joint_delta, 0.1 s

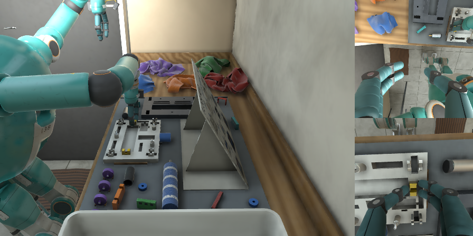R joints 115 25 -81 92 93 -82 0, 423 95 43, -3 3 -100, -1 100 3, 18, tips 0 -19 145, 12 17 146, -12 16 146. L joints 36 111 35 120 -46 115 -35, 287 333 320, 0 0 -100, 0 -100 0, 42, tips 0 30 145, 12 -29 146, -12 -29 146. Torso joints 398. Base. Camera 584 -901 606, 1 87 -49, 100 -2 0

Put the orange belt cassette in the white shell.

R507507508507508491507506t500497500i500503500m500504500 L500500500500500500500501t500500500i500500500m500500500
